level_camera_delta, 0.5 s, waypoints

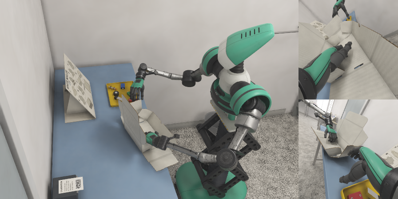R -23 1219 1545, 4 88 -47, -33 -43 -84, 84, tips 15 -3 124, 21 97 125, 4 96 125, -13 97 121, -27 96 107. L 56 1306 1223, -9 97 21, 47 23 -85, 0, tips 64 -95 80, 23 -80 105, 5 -84 111, -13 -78 106, -32 -69 91. Base. Camera 2150, 2 62 79, 100 -3 0

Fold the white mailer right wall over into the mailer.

R543498430471518507511t500493499i500508499m500507500r500507500l499507496 L500509496499499497501t500500500i500501500m499503502r500500500l500500500 B500500500
